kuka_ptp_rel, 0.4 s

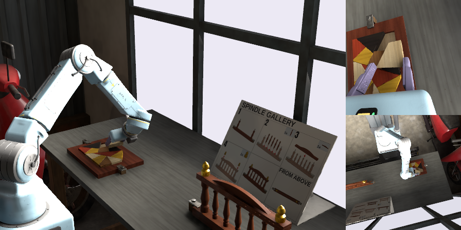R joints -33 53 -27 101 -70 -74 -121, 568 278 62, 0 72 -70, 100 0 0, 62. Torso joints 537. Base. Camera -257 -1257 842, 54 76 -36, 82 -58 -1

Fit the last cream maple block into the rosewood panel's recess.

PTP_REL {A1 -0.35, A2 0.63, A3 0.38, A4 -1.46, A5 -0.41, A6 0.30, A7 0.94}
GRIP(55.9)
